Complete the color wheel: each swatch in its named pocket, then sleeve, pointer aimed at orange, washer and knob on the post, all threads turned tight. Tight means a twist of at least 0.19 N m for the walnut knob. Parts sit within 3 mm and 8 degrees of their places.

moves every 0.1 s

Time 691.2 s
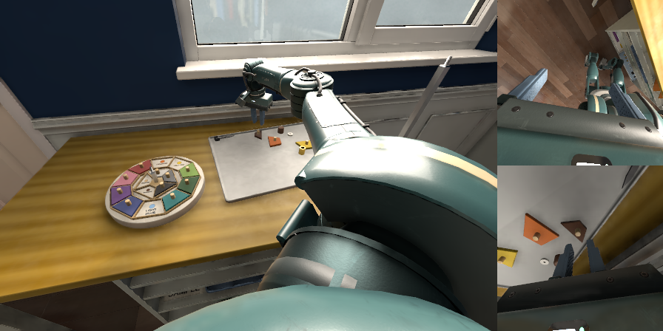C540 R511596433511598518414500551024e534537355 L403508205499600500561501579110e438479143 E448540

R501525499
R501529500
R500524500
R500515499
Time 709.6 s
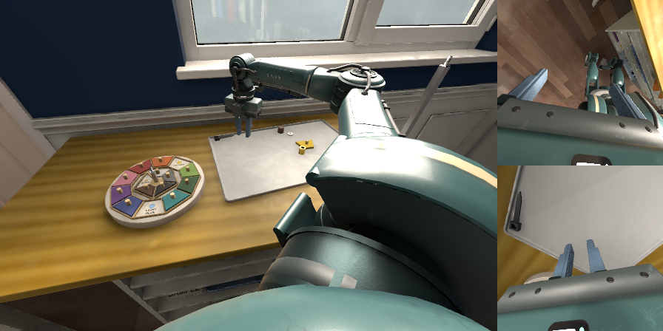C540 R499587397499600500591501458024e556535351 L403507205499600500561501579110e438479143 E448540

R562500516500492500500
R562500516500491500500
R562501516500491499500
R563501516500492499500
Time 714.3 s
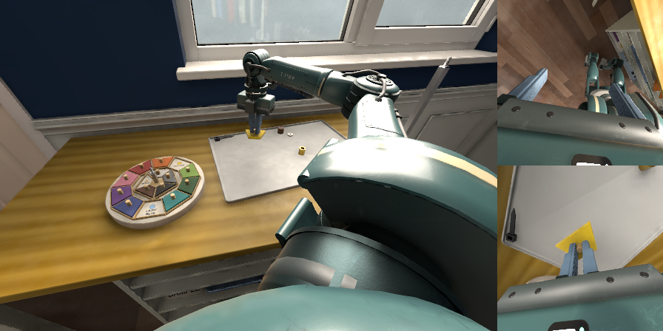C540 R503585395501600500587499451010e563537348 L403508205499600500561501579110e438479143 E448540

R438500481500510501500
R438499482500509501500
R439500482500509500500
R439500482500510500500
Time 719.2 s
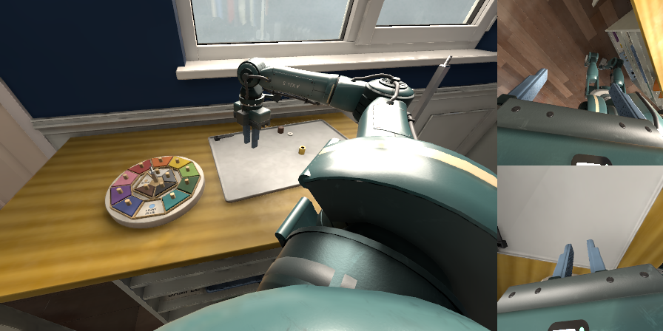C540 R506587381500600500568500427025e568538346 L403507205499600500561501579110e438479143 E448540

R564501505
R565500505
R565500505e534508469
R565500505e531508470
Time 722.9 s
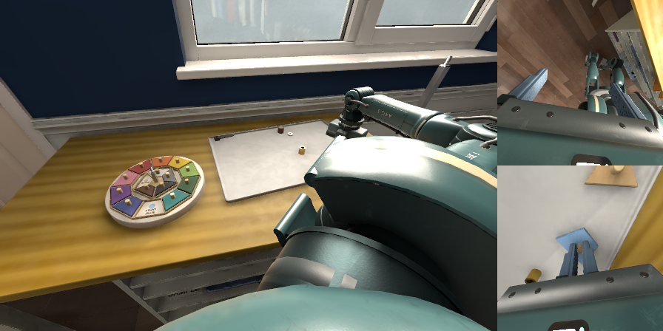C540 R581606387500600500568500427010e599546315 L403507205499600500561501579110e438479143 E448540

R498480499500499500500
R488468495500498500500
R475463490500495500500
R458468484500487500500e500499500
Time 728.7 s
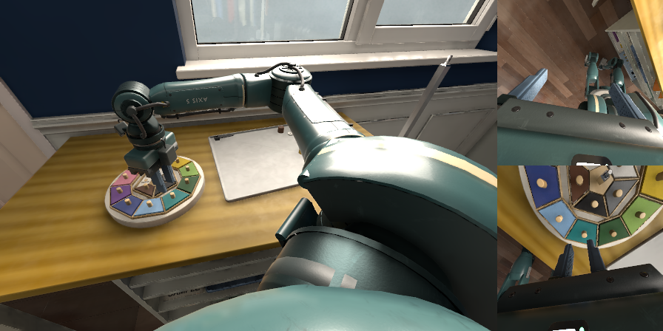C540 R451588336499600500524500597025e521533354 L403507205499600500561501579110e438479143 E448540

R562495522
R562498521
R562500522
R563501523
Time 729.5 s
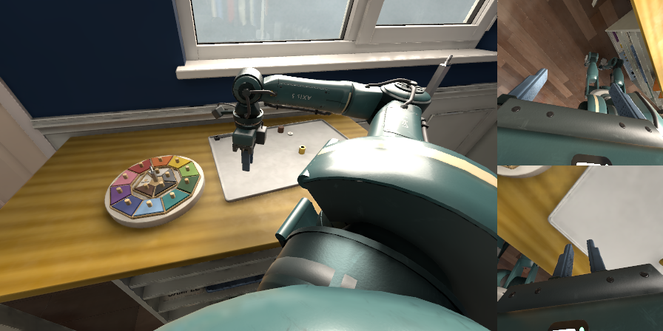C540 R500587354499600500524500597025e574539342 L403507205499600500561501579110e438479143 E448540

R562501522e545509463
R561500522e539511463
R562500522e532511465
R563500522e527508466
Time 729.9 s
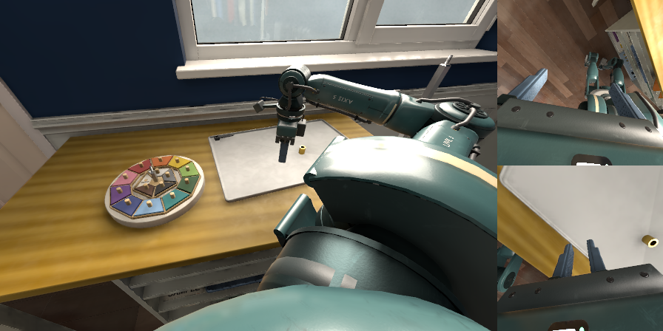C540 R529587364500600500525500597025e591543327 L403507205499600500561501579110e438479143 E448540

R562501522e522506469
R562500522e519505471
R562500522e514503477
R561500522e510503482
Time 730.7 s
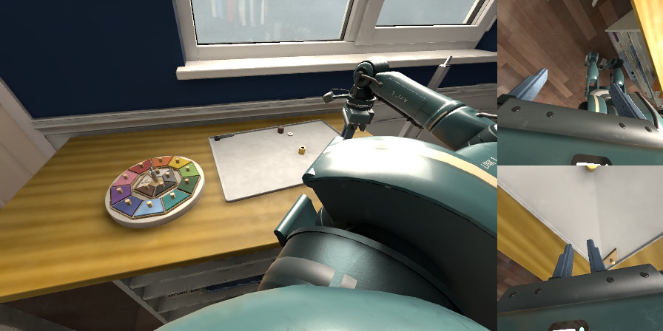C540 R578587381500600499525501597025e601545311 L403507205499600500561501579110e438479143 E448540

R562501523e496498508
R559504522
R553507520
R542510517
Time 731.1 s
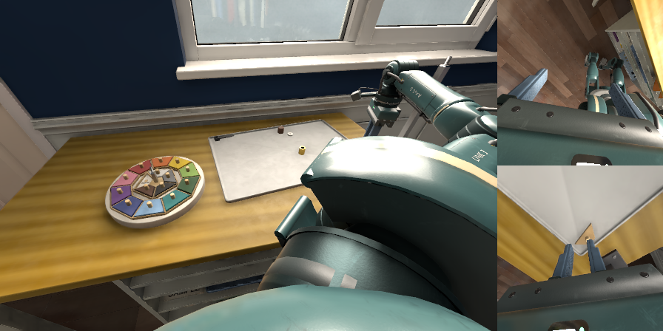C540 R603589389499600499525501597025e599544316 L403508205499600500561501579110e438479143 E448540

R524513511
R509513506
R502508503
R500502501501500500500
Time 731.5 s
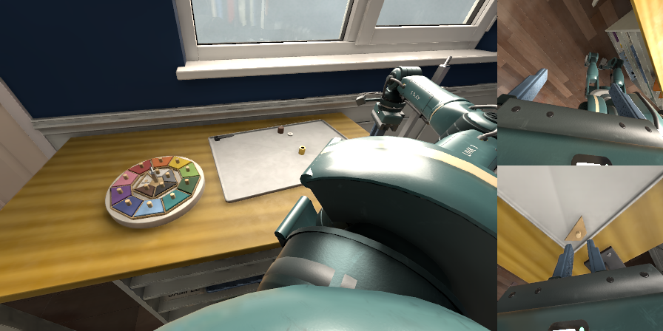C540 R610594392500600499524501597025e597543319 L403508205499600500561501579110e438479143 E448540

R499500501
hold
hold
R498508500
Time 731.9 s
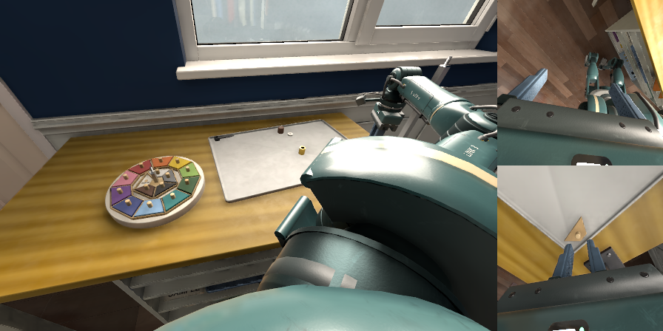C540 R609594392500600500524500597025e597543318 L403508205499600500561501579110e438479143 E448540

R496516500e500509498
R497523500e500510498
R498526500
R499521499
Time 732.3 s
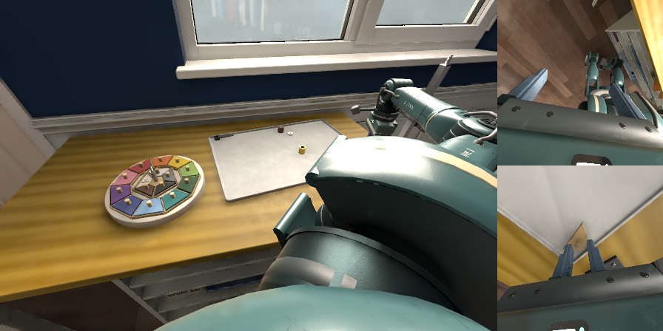C540 R608603392500600500524500597025e597546318 L403507205499600500561501579110e438479143 E448540

R499514500
R500506500
hold
hold
R500500500500500500475
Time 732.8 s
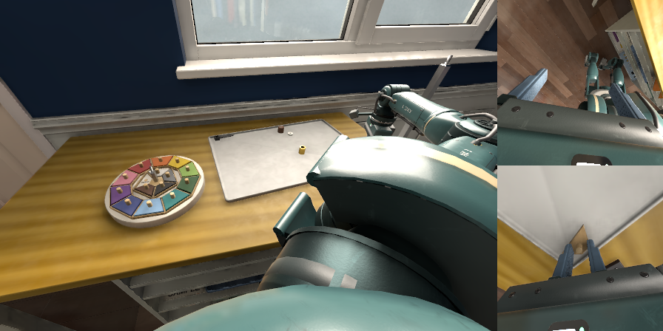C540 R608606392500600500524500597025e597547318 L403507205499600500561501579110e438479143 E448540

hold
hold
hold
hold
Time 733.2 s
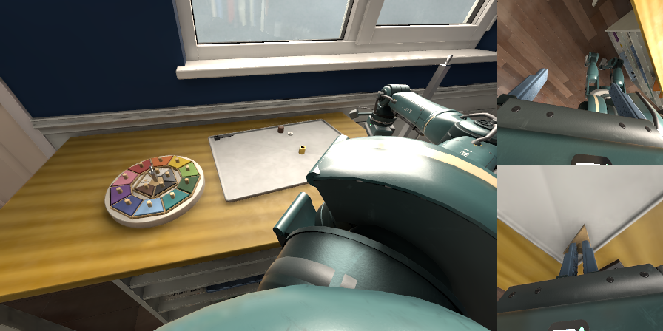C540 R608606392500600500524500597010e597547318 L403507205499600500561501579110e438479143 E448540

hold
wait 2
R500491500
R500479499
R500463499
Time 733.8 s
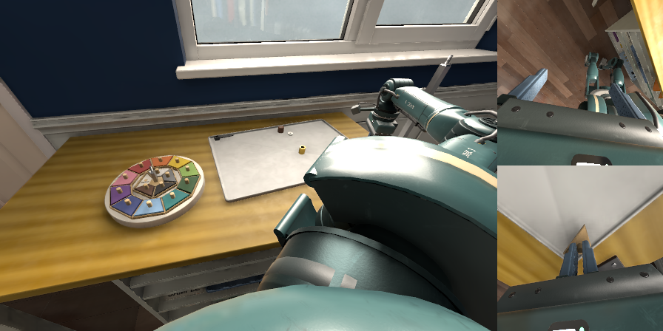C540 R608600392500600500524500597010e597545318 L403507205499600500561501579110e438479143 E448540

R500451499e500489502
R495442499500501500500e498490505
R487442497500503500500e499485503 Le500499499
R469452494500505500500e502478497 Le500501499
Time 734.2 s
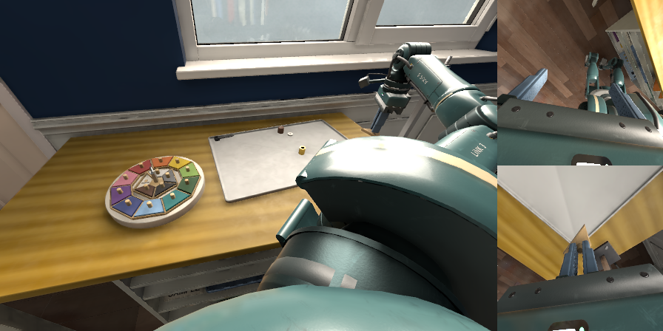C540 R604577391500600501527499596010e597541318 L403507205499600500561501579110e438479143 E448540

R452469490499505499500e504474491
R440484488499505500500e504475489
R435495487499506501500
R432500487500506501500
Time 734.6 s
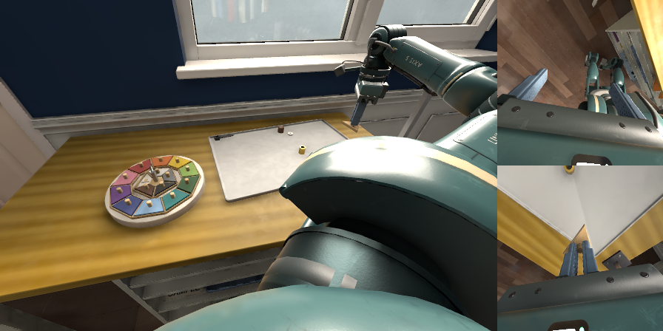C540 R580570386501600500535499594010e599531315 L403507205499600500561501579110e438479143 E448540

R432501487500506501500
R433501487500506501500
R434501487499506501500
R434501487499506501500
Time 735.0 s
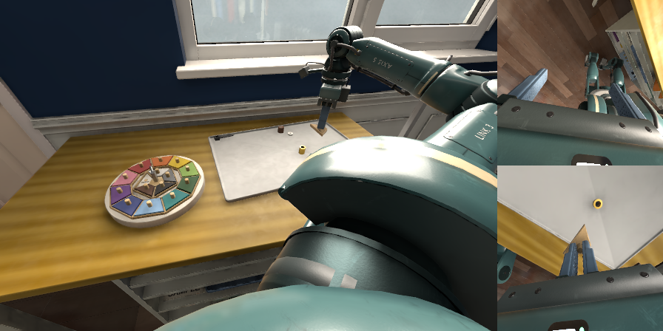C540 R553571381500600500542500591010e596531320 L403507205499600500561501579110e438479143 E448540

R433500487500506501500e480508528
R434500487500505500500
R435500487500505500500
R435500488500506501500
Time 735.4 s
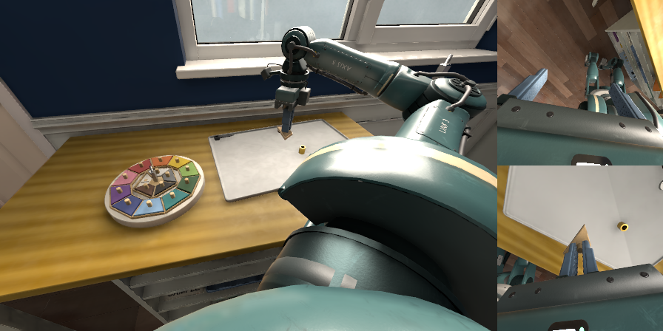C540 R525571376501600501549499587010e586534332 L403507205499600500561501579110e438479143 E448540

R435500488499506501500
R434500487499506500500
R434500487500506500500e451511532
R434500487500506500500e448508527
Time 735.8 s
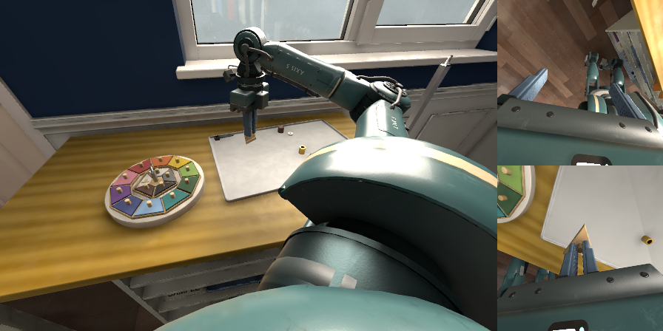C540 R502571371501600500556500583010e568540346 L403507205499600500561501579110e438479143 E448540

R434500487500506501500e445506523
R436501488500506500500e444505518
R436500488500505500500e442497514
R435499487500505500500e443489508 Le500500500
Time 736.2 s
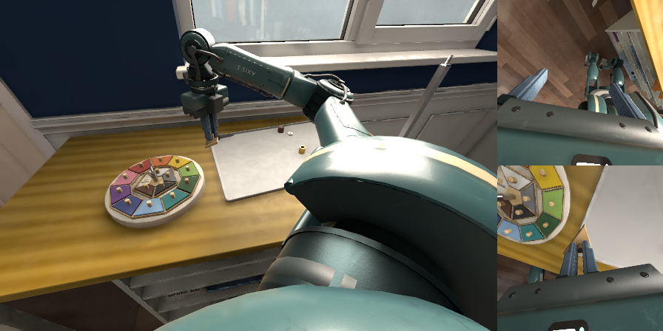C540 R475571366501600500562500578010e544541354 L403507205499600500561501579110e438479143 E448540

R434499487501506501500e442486504 Le500500500
R435500487501506501500e442484499
R435501488500506501500e441487494
R435502488500505501500
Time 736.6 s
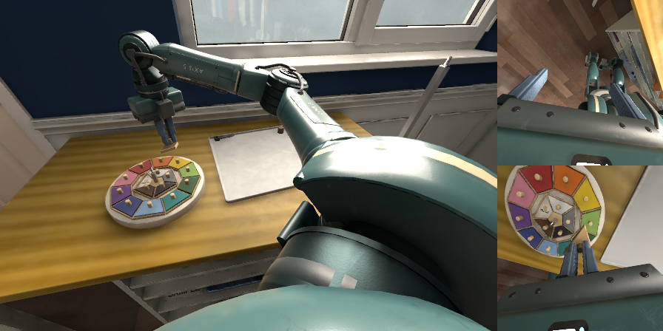C540 R447571360501600500569500572010e519535353 L403508205499600500561501579110e438479143 E448540

R437506488500505501500
R443520489500504501500
R455538492500504500500
R475549496
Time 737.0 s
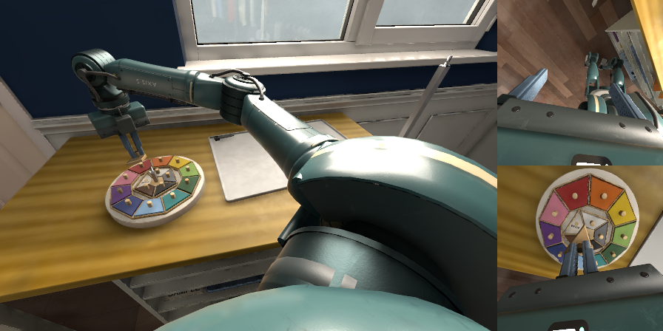C540 R422581355501600500574499567010e497536346 L403507205499600500561501579110e438479143 E448540

R490550499
R499540501
R501527501500500501500
R501512501
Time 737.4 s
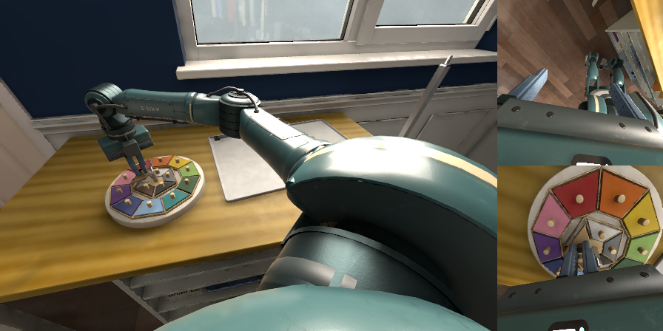C540 R421596355500600500574500567010e495544345 L403507205499600500561501579110e438479143 E448540

hold
R500500500
hold
R500501500
R501506500
R501511500
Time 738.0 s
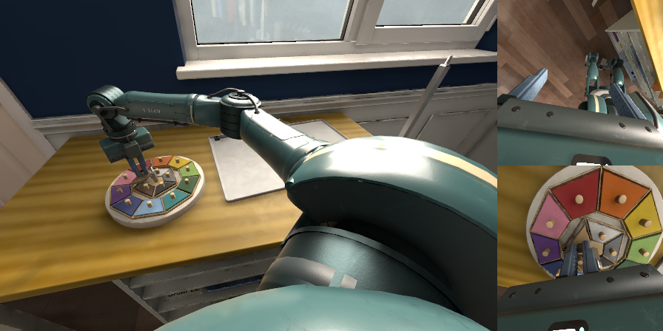C540 R421596355500600500574500567010e496545346 L403507205499600500561501579110e438479143 E448540

R501514500
R500513500
R500508500
hold
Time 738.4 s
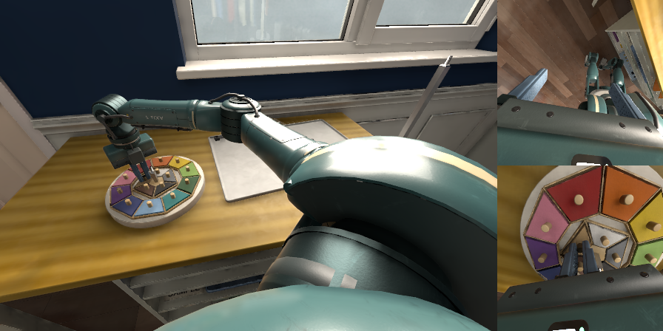C540 R421601355500600500574500567010e496547346 L403507205499600500561501579110e438479143 E448540

hold
R500500500500500500500
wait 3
R500500500500500500526
hold
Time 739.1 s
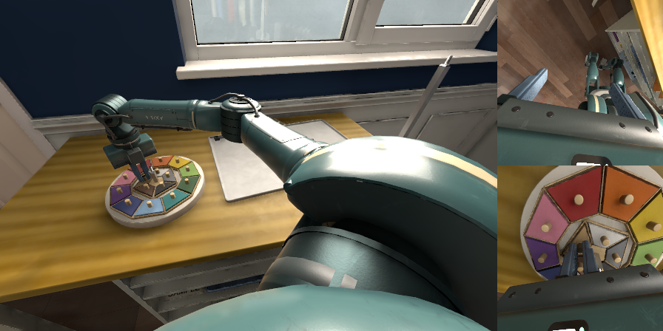C540 R421601355499600500574500567010e496547346 L403507205499600500561501579110e438479143 E448540

hold
R500500500
hold
hold
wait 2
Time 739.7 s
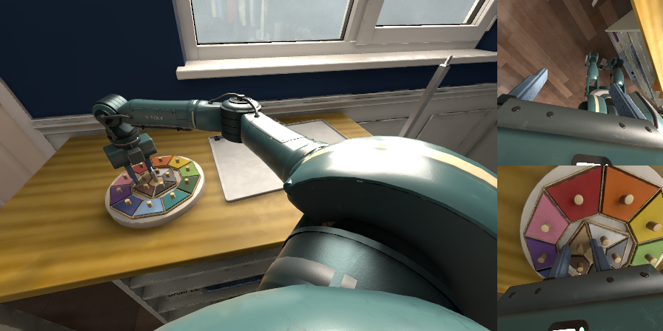C540 R421601355499600500574500567036e496547346 L403507205499600500561501579110e438479143 E448540

R500497500
R501489500
R501476500
R502459500500500499500
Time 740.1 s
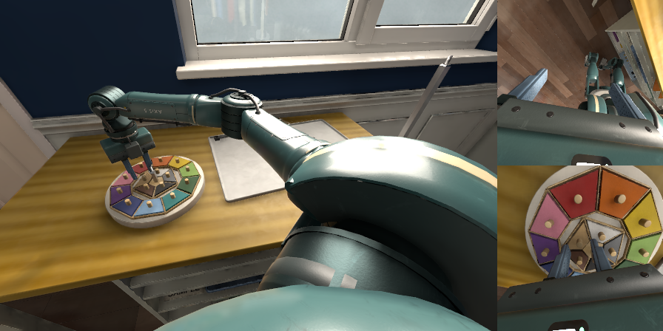C540 R422595355499600500574500567036e496545346 L403507205499600500561501579110e438479143 E448540

R508449502
R523449507
R540459514
R554478519
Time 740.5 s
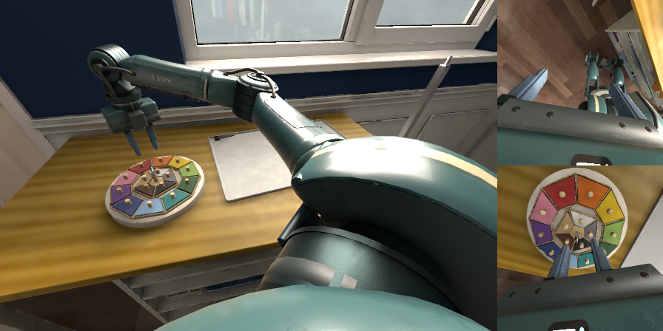C540 R433576359500600501574500567036e503536349 L403507205499600500561501579110e438479143 E448540

R561492521
R564500522
R563500522
R565500522
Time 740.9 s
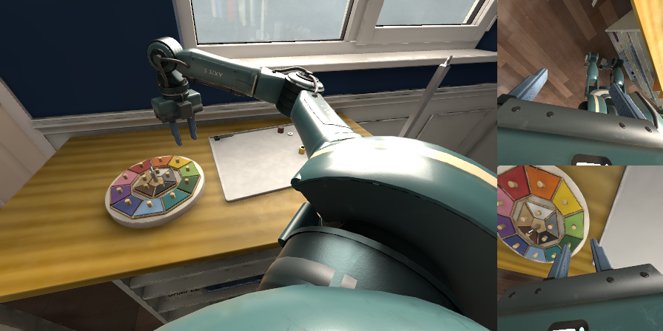C540 R459575368500600500574500567036e528537355 L403507205499600500561501579110e438479143 E448540

R565500522
R564501522
R564501522
R564500522
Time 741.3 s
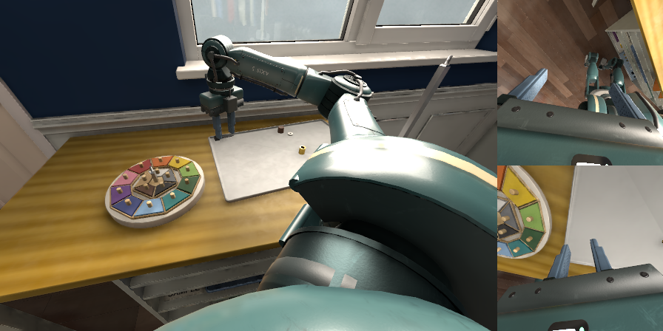C540 R486575377500600500574500567036e551538352 L403507205499600500561501579110e438479143 E448540

R563500522500500500500
R563500522
R563500522
R564500522
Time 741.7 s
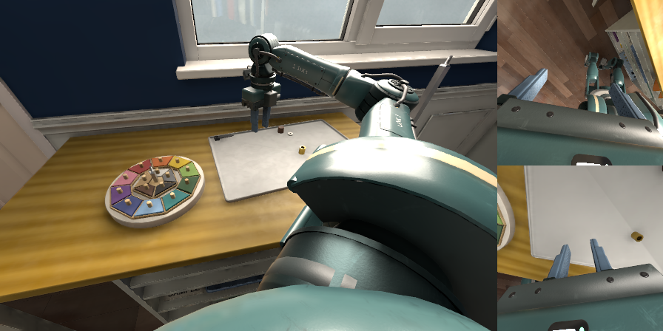C540 R513575387500600500574500567036e570538345 L403507205499600500561501579110e438479143 E448540

R563500521
R565500522
R562503522
R560511521
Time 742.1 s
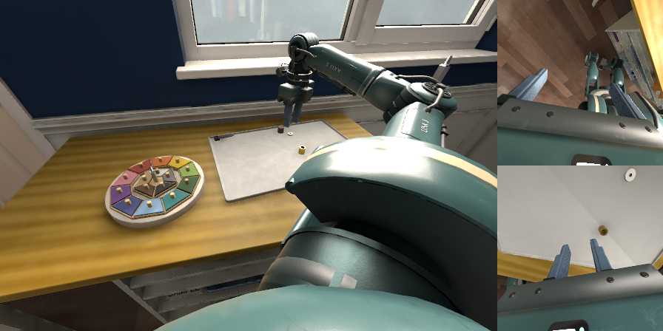C540 R536575394500600500574500567036e581538337 L403507205499600500561501579110e438479143 E448540

R553522518e515502488
R535536512e511502491
R518541507e507502494
R506534503
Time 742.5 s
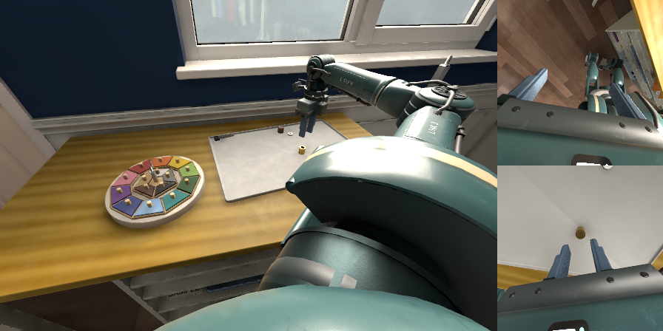C540 R552590400500600500574500567036e585538333 L403507205499600500561501579110e438479143 E448540

R501521500
R499509500
hold
hold
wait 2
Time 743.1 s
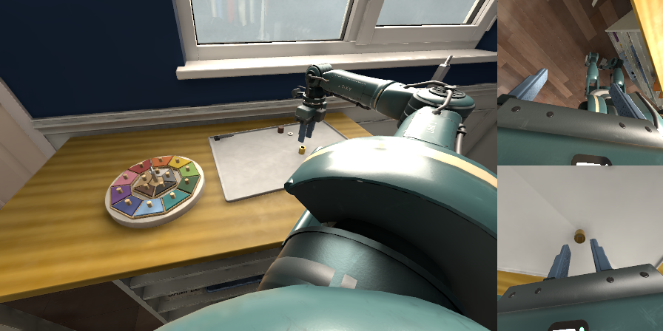C540 R552594400500600500574500567036e585538333 L403507205499600500561501579110e438479143 E448540

R500508499
R501517499
R501524499
R500526500
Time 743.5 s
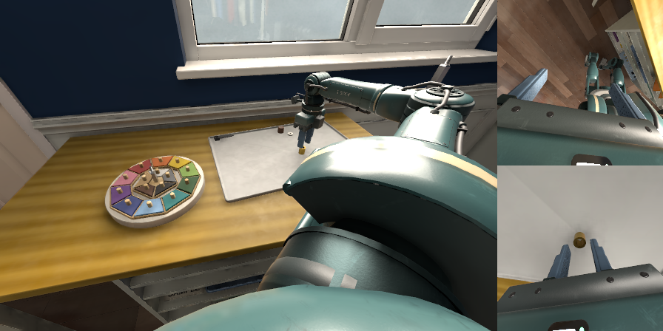C540 R552601400500600500574500567036e585538333 L403507205499600500561501579110e438479143 E448540

R500521500
R500514500
R500506500
hold
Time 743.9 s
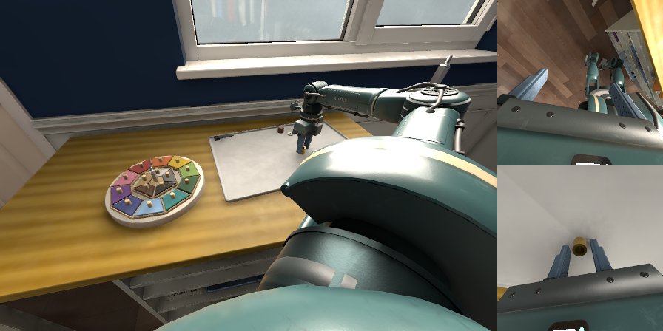C540 R552606400500600500574500567036e585538334 L403507205499600500561501579110e438479143 E448540

hold
R500500500500500500464
hold
R499500500
hold
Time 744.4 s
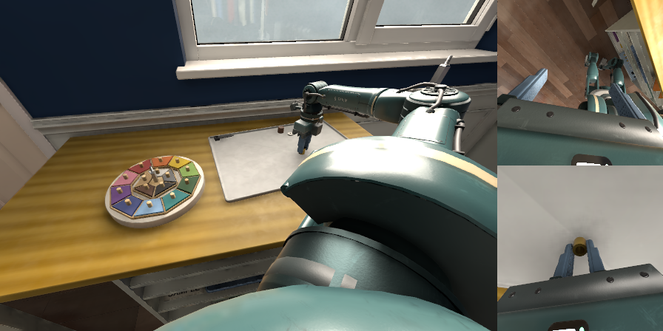C540 R552606400500600500574500567022e585538334 L403507205499600500561501579110e438479143 E448540

hold
hold
R500491500
R500479500
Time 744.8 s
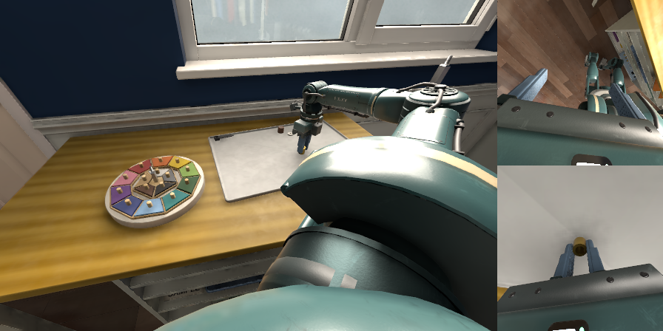C540 R552605400500600500574500567022e585538333 L403507205499600500561501579110e438479143 E448540

R498463499
R494452497
R482448493500500500500
R468451488
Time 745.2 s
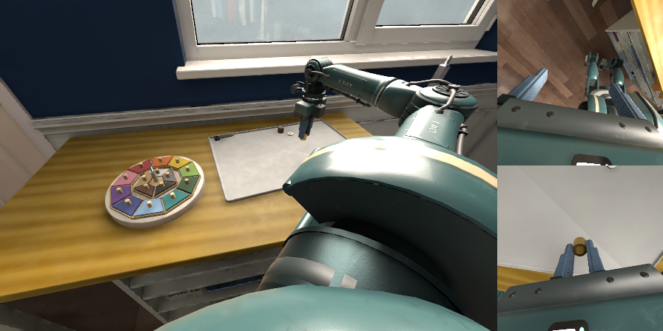C540 R549587399500600500574500567022e585537333 L403507205499600500561501579110e438479143 E448540

R454463483
R446477479
R440489477
R439496477
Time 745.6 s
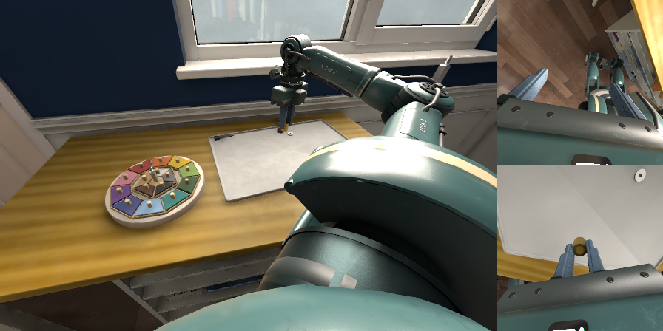C540 R527576390500600501574499567022e579538339 L403507205499600500561501579110e438479143 E448540

R438500477
R438500477
R438500477e465499520 Le500500500
R438500477
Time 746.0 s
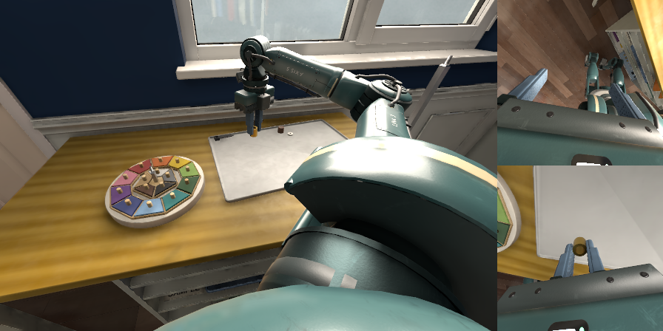C540 R502576381500600500574500567022e566539347 L403507205499600500561501579110e438479143 E448540

R439499477
R439501477
R438500477
R438500477
